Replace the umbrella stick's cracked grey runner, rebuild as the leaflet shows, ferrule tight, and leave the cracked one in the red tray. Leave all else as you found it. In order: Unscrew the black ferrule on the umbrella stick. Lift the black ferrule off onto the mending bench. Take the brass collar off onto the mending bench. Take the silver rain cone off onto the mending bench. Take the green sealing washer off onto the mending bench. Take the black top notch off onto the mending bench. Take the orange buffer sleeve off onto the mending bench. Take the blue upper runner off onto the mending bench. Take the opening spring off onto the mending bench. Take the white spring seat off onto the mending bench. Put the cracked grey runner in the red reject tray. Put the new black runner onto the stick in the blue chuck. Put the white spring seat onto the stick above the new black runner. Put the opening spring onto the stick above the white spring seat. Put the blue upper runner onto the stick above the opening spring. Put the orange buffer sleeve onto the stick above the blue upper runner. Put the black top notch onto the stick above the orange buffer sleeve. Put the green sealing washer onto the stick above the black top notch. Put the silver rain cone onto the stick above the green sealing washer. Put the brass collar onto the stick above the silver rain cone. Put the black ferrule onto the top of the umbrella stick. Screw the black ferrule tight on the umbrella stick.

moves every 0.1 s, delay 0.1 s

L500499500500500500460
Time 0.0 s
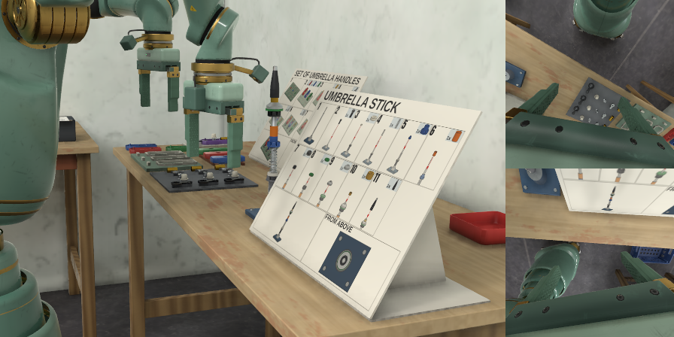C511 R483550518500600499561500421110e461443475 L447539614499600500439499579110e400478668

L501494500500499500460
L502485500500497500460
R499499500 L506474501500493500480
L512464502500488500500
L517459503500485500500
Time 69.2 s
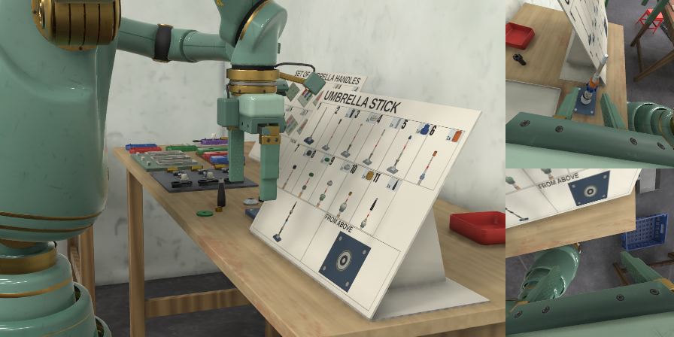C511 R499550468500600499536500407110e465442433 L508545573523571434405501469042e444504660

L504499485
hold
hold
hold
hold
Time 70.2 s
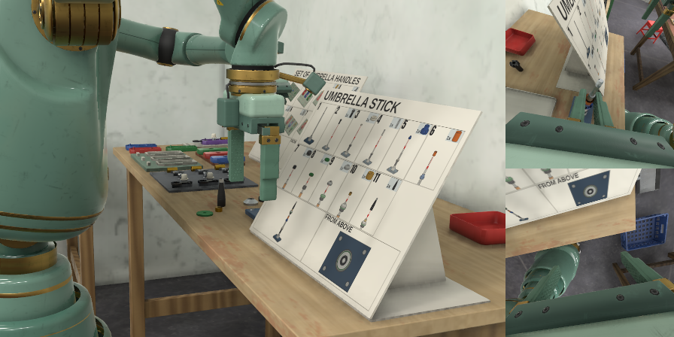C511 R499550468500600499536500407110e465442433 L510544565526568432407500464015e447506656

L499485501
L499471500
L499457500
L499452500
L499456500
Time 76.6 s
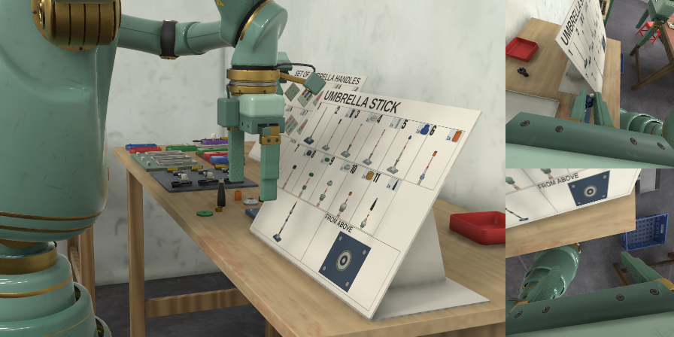C511 R499550468500600499536500407110e465442433 L510533565526568432407500464015e448502657

L499463500
L493473503
L481485508
L468500513
L459515517
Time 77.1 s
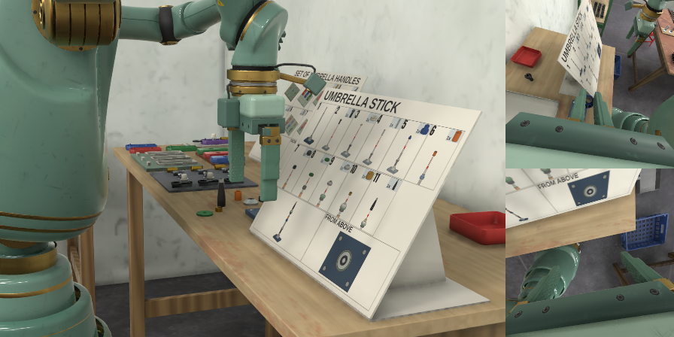C511 R499551468500600500536500407110e466443433 L505517567527568432407501464015e447493659

L458528517e465513525
L461538516e465516521
L465544514e466519517
L469547512
L473549511
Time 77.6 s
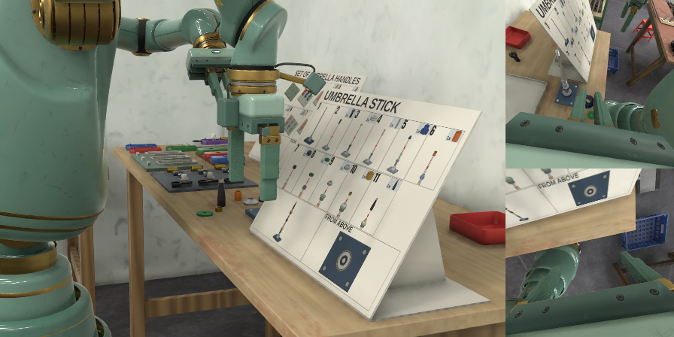C511 R499550468500600500536500407110e466442433 L485534575527568432407500464015e429500670

L476551510
L479552509
L482553507
L485554506
L488554505e490519497
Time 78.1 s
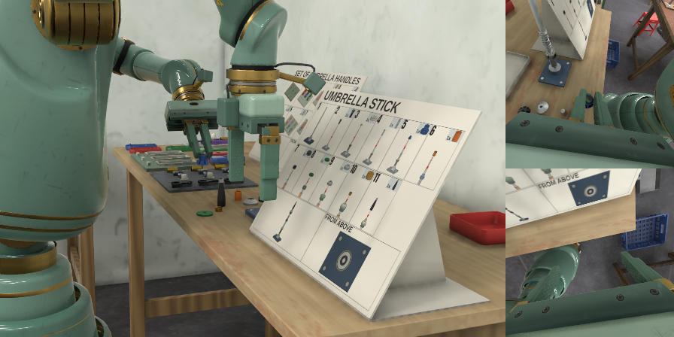C511 R499550468500600500536500407110e466442433 L474562579526568431407500464015e415512673

L492547504
L496535502
L498524501
L499517501
L500510500
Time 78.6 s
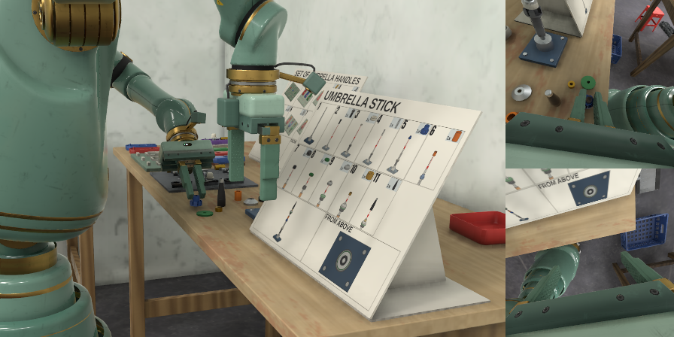C511 R499550468500600499536500407110e465442433 L471581580526568431407500464015e412521671

L500504500
hold
hold
L500502500501500500526
hold
L500501500
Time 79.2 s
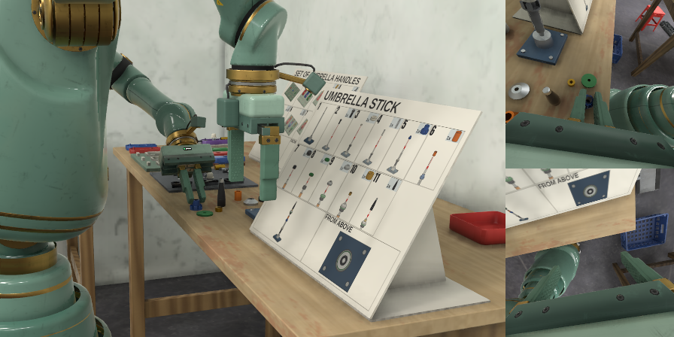C511 R499550468500600499536500407110e465443433 L471583580526568432407500464024e412522670

hold
L500493500
L500483500
L502470500
L506456501
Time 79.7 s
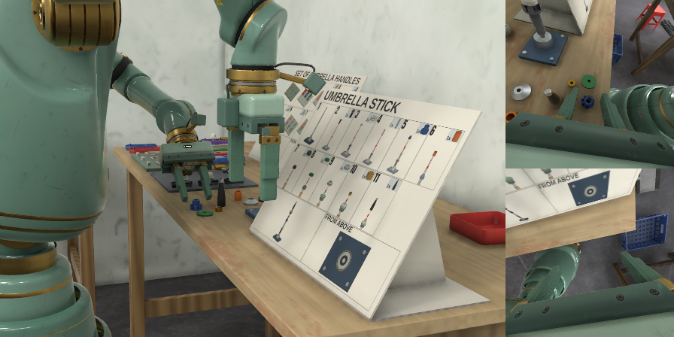C511 R499550468500600499536500407110e465443433 L471581580526568432407500464041e412521671

L513449501
L523450502e516476503
L535460500499500500500
L546475497
L551490491
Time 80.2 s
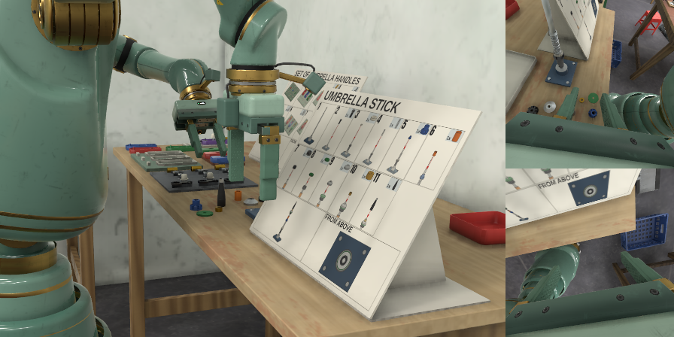C511 R499550468500600499536500407110e466442433 L481557581527568432407500464041e418510672

L552503483
L546510476
L538512469
L527509470
L516506476
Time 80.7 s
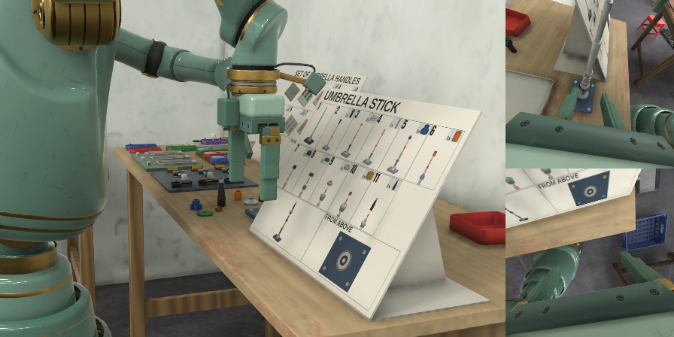C511 R499550468500600499536499407110e466442433 L505558571526568431406500465041e440514660

L507503485
L502501494
hold
hold
hold
